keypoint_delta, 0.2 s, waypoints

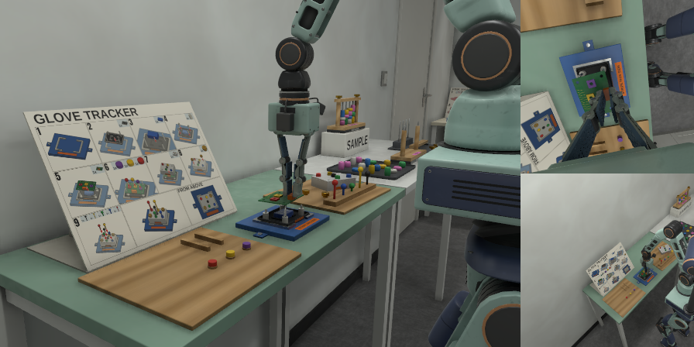R 73 234 929, 1 100 1, 86 0 -51, 11. Base. Camera 1147, 0 22 98, 100 -1 0

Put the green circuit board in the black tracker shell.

R505506502510500497490500507 B500500500
